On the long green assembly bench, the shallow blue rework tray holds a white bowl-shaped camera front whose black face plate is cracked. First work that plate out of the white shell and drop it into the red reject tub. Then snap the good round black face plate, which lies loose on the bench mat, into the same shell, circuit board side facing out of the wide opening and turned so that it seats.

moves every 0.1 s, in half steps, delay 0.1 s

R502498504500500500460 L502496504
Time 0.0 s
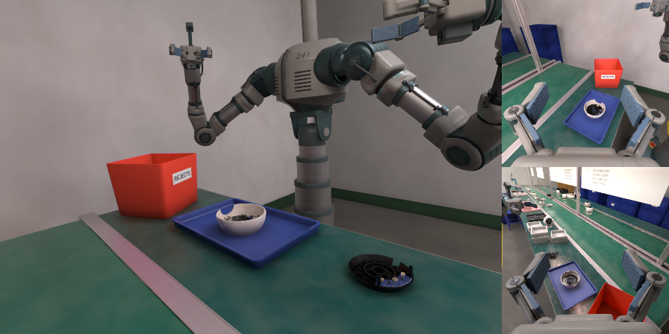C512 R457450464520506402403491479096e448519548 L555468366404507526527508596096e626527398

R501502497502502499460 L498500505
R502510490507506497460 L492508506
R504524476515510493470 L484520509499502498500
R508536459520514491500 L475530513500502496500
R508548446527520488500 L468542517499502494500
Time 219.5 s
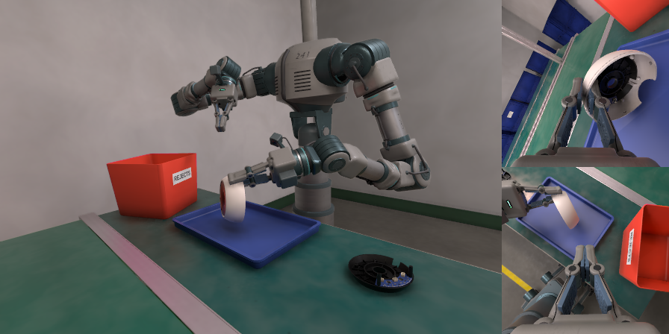C512 R478508434490577437401500516000e434486527 L490537387403523494514576563007e607550429

L497506488536494482500
L500506489536492482500
L500508489536492482500
L499508492536490482500
L501510493535490480500e463502486
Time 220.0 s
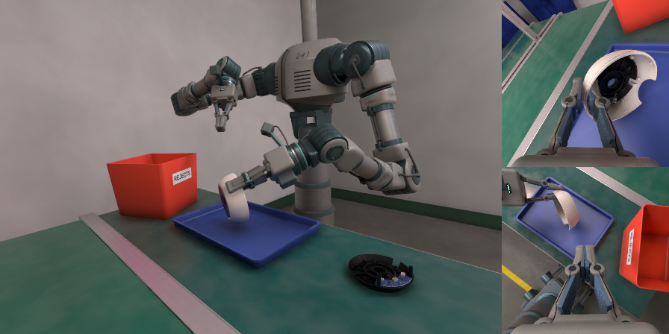C512 R478508434490577437401500516000e434486527 L489540384408540499520547586007e598551425

L503510492533488481500
L503510492533486481500
L503512497532486479500
L505512498530486480500
L505512498530484480500
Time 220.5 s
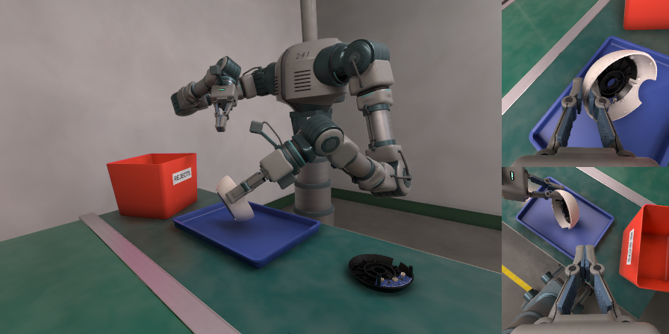C512 R478508434490577437401500516000e434486527 L490544381417556503514515598007e591551422

L507514497530482480500
L508512499529482478500e468498493
L509512500528482479500
L509512500527480477500
L510512502527480477500
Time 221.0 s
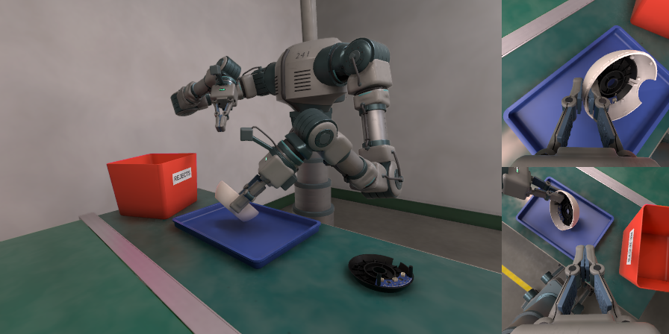C512 R478508434490577437401500516000e434486527 L492548380429569508497485599007e584551420

L511512504525478478500
L511512504525478478500e496490471
L512510503524476476500e512484453
L514508502522476477500e516480449
L516508506522476477500e515480451
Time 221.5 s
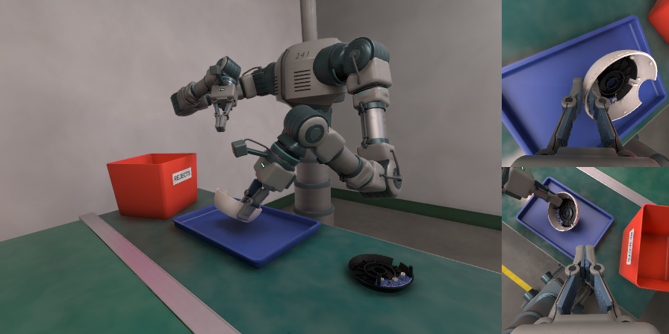C512 R478508434490577437401500516000e434486527 L494552381443581512471466589007e584548412

L516508506520474476500e513478452
L514506507520474476500e510476454
L514504507518474476500e507472453
L515504509518472476500e506472455
L513502509515472476500e502472457
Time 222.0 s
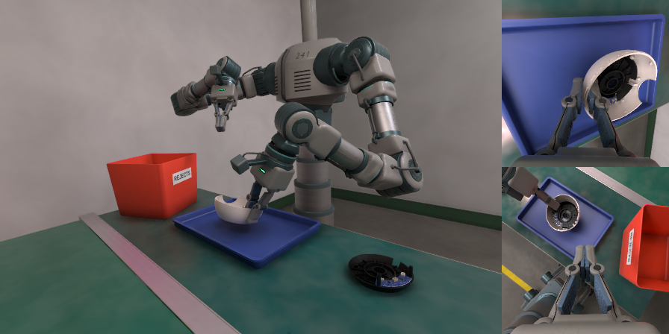C512 R478508434490577437401500516000e434486527 L498555382458590516443460572007e587541399

L510502508514476478500e498474461
L510502508511480482500e497478469
L508502507508486488500e497484479
L504504505504492494500e500488487
L503510503503496497500
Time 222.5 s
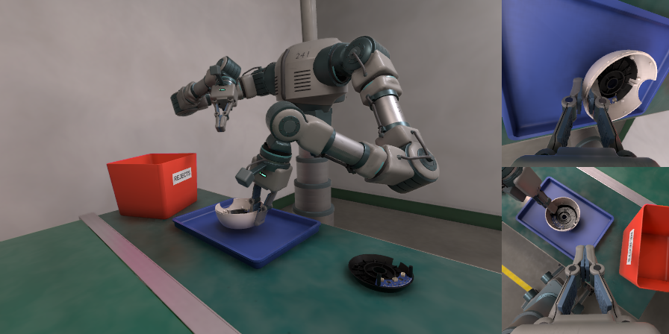C512 R478508434490577437401500516000e434486527 L500557384470594519424465555007e588536392

L503516503501498497500e505494491
L502514504e506496493
L501508502
L501502502
hold
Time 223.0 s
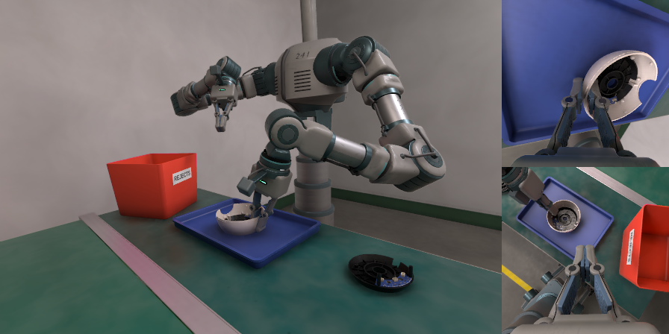C512 R478508434490577437401500516000e434486527 L501560384471594520423465554007e590535391

hold
L501498502502500499511
L501496502
hold
hold
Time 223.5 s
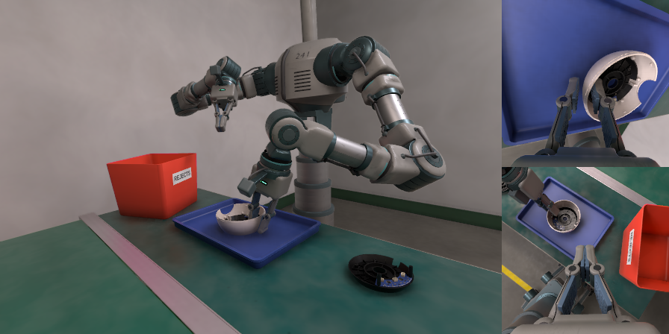C512 R478508434490577437401500516000e434486527 L501560384471594520423465553018e590535391

L503490501
L504482500
L507472497e502482481
L509466496e508472470
R501500497502502499500 L511464495e506474471
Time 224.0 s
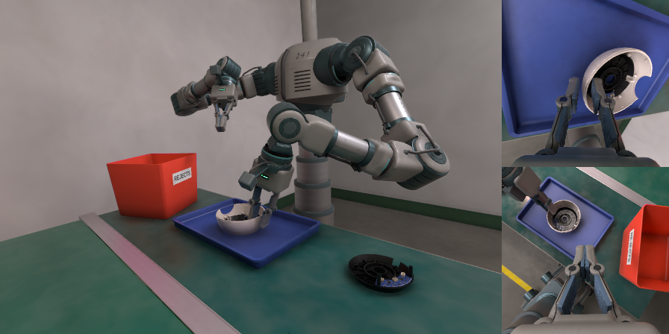C512 R478508434490577437401500516000e434486527 L502555383471594520423465554018e591532388

R502506490504506498500 L509464496e505474473
R502512479507508497500 L507470497e504474476
R500516476511510495500 L505478498e502478481
R501510484 L504488500e500490489
hold
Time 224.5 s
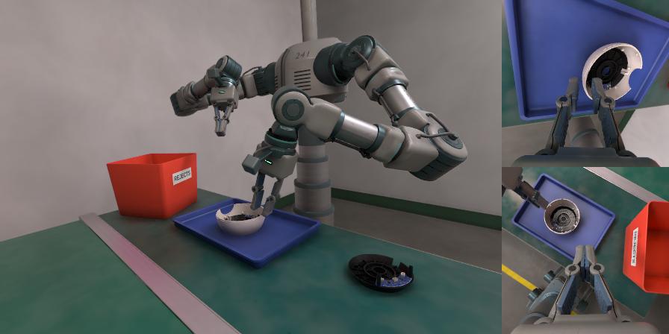C512 R479512429488581443403501522000e435486520 L504549382472594520423465554018e593526382

R500498504499500498500
hold
L499496503
R500498500502502499540 L499496503498500501540
R501510482507508497540 L499496503495502504540
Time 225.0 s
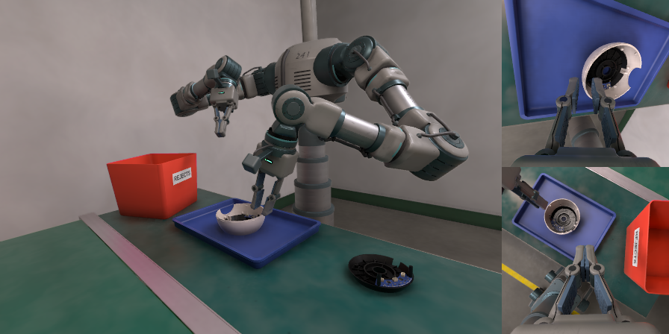C512 R478512429489581443403502523001e435487520 L503549382471594520423465554021e593527382

R501522464515514493540 L500494504493506508540
R502528457518516492535 L499492507487510515540
R502528455518516492500 L497490508483514521540
R502528457516516493500 L494486511477518528522
R502528457516516491500 L493484514476522533500
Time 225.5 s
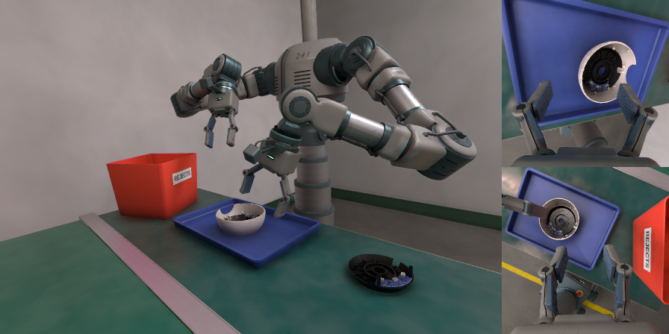C512 R479520417488590458407505537051e441488504 L502547383458590511436462566096e600526384

R501528458516516491500 L494486516474522534500
R501528458516516493500 L493486514474522534500
R501528458518518492500 L491490515475522536500
R501528458517518490500 L491494513475522536500
R503528459516516491500 L489500514472522535500
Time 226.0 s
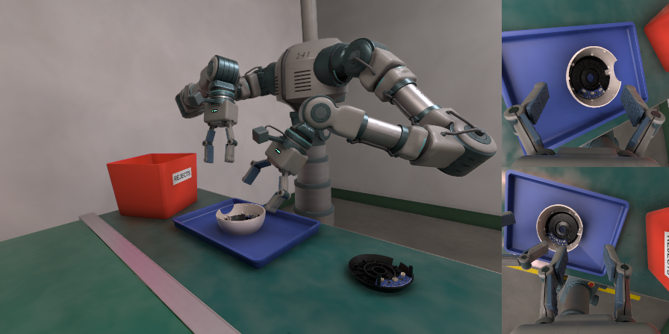C512 R479528405491597476415505552050e450489490 L500545387433574502464465586096e613527389

R506528460516516493500 L487504515472522535500
R511532466516516493500 L487506515474522534500
R515536476516516491500 L489508514474522534500
R521538484514516492500 L487508515474524534500
R526540486513514494500 L487508515474524534500
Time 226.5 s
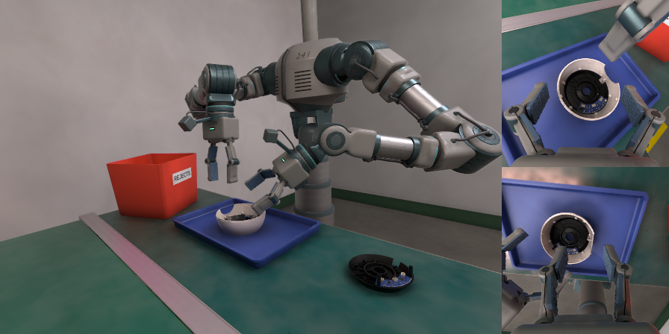C512 R482539396497600493424502565051e462490477 L496548390414551502492483598096e623527395

R530544489511510495500 L489506514477520530500
R529544491507508497500 L491504513479516527500
R525536493 L494502511485512520500
R522530495500502500500 L496500506491508513500
R515522495
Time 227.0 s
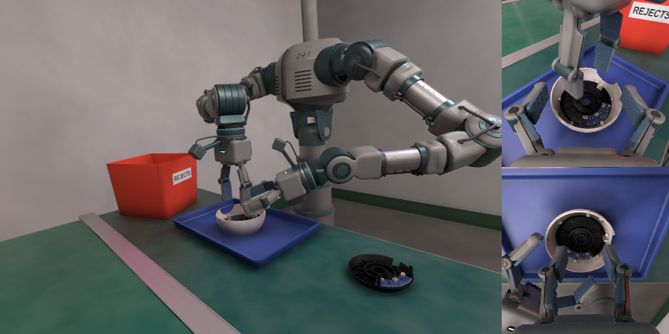C512 R489550393499600500429500570050e472494472 L494550392406532508508500600096e625522391

R510512498499500498500
R504504500
hold
R502496504
hold
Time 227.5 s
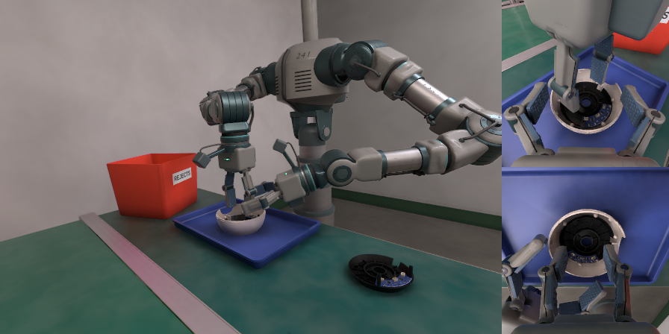C512 R490552392500600500429500570050e473495471 L494550392405531508508500600096e625522391

hold
R499502503500502500500 L498500505500502500500
R499510503 L494504507
R498518505500504500500 L493508508500504500500
R498522505 L491510509500506500500
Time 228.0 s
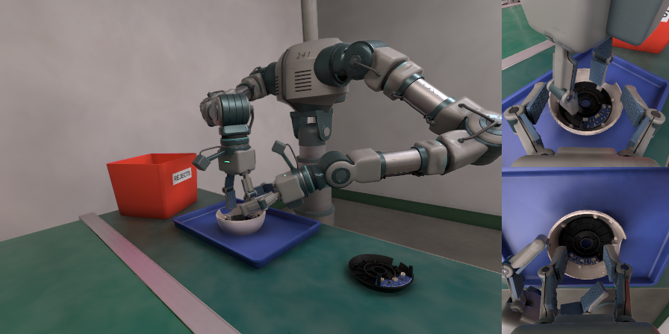C512 R490555392500600500430500571050e474496471 L493551393406531510510500599096e623521389

R498524505 L494512505
R500524504500502500500 L497514503500502500500
R502520504 L500512504
R502514504 L502516504
R502510504 L502518504
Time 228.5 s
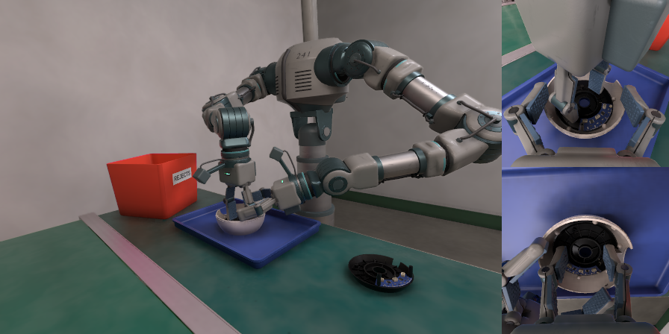C512 R490561393500600500431500572051e475499471 L492554393405530512512500599096e621520386

R501506502 L502520504
hold
R498502501 L502520504
hold
hold
R499500503500500500490 L502522504
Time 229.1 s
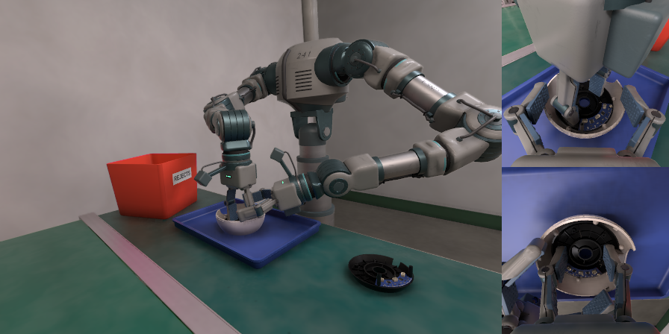C512 R490562393500600500431500572051e476499471 L492554393405529512512500599096e620519386

R502500504500500500490
R502500504500500500490
R502502504500500500460
R501500502500500500490
R501498502499500498490
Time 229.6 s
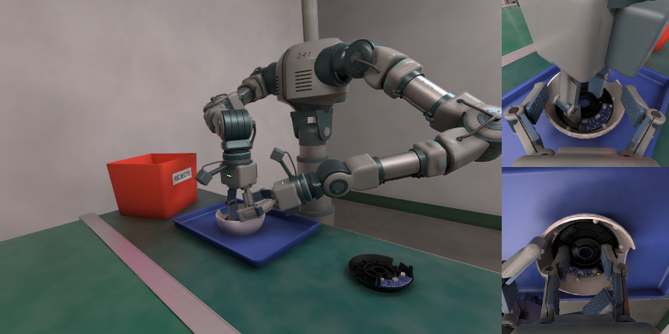C512 R490562393499600500431500572043e475499471 L492554393405529512512500599096e621519386

R501494502499500498490
R501492502502498499500
R501490502500494500500
R502488504499488498500
R501488502500482500500
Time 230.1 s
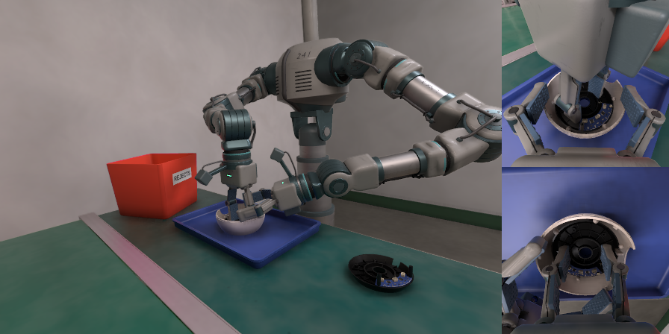C512 R490562393500600499429500571043e475499472 L492554393405529512512500599096e621520386

R499488503502480499500
L502522505
R501488502500490500500
L502522505498504495500
hold
hold
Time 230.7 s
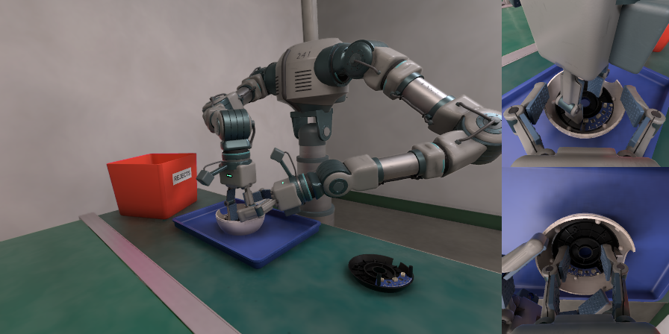C512 R490562393500600500425500566043e475499472 L492554393405529511511500599096e621521388

R501486502500500500500 L502524505
R501484502500508500500 L502526505
R501484502500514500500
R501482502500520500500
R503482501500524500500
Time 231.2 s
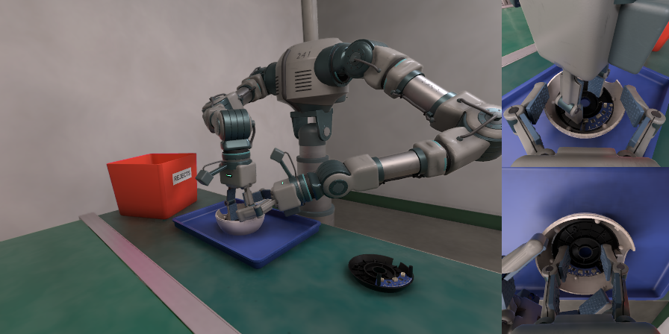C512 R490562393500600500429500570043e475499472 L492554393405529513513500599096e620518384

R502484499500524500500
R502484499500524500500
R502484499498524501500
R502484499498518501500
L503526503
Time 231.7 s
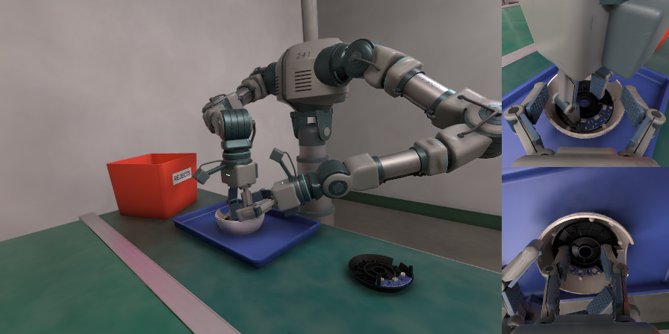C512 R490562394499600500440499580043e475500472 L492554393405529514514500599096e620516383

hold
R502484499499506498500
hold
R500484500
R498484501498502501500 L505530502
R495484504498498501500 L506532499
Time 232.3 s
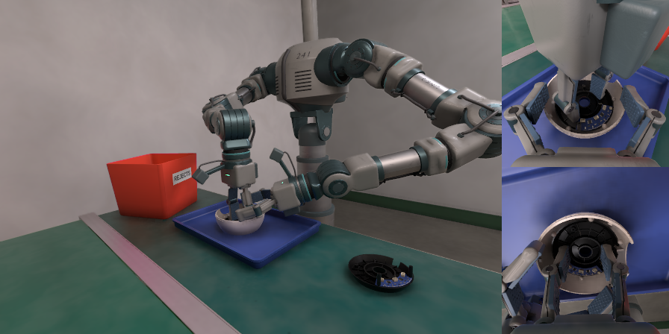C512 R490562394500600500441500581043e475500472 L492554393405529514514500599096e620516383

R492484506500490500500 L508532499
R488484508500484500500 L510532498
R486484508500480500500
R487486510501480502500 L513532499
R487486510501484502500
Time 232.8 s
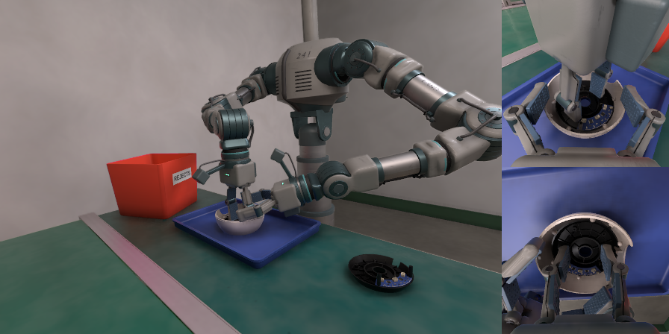C512 R490561394501600499433501574043e474499472 L492554393405527512512500599096e620519385

hold
hold
R491494509503496501490
R498502501502498499466
hold
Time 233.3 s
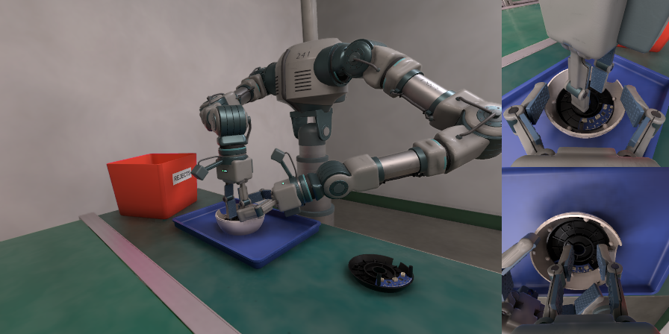C512 R488559395500600500430500571021e472498473 L492554393405528512512500599096e620518385

hold
L500498500500500500500
hold
hold
hold
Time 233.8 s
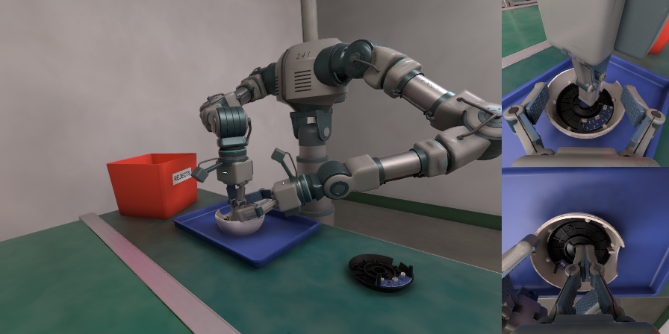C512 R488560394500600500429500571000e473499473 L492554392404527512512499599096e621518385

L502502504
hold
R506494499500506500500 L503510507498502495500
R511490495500512500500 L504516509499502492500
L504516509
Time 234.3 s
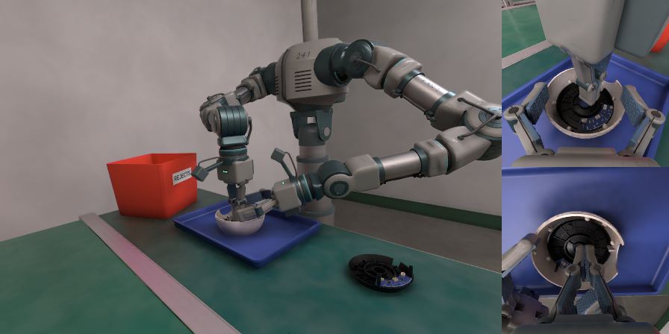C512 R489559394500600500433500574000e473498472 L492554392405529512512500599096e621518385

R494502507500494500500 L501496502499500503500
L501496502499500503500
L499496503
hold
hold
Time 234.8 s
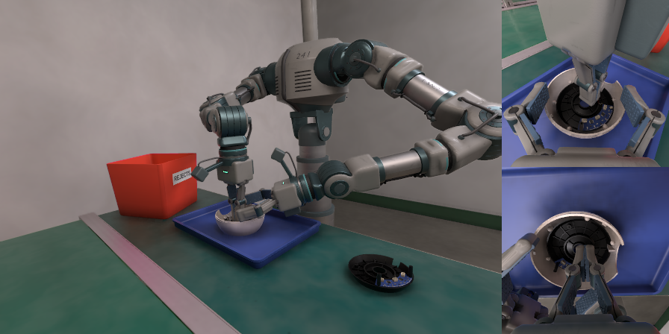C512 R489560394500600500431500572000e473498473 L492554392405528512512500599096e621518385

R508492499500506500522 L502504510498500496500
R513488494498512501500 L503508512499500492500
R511490495 L505508511
R504496500500504500500
hold
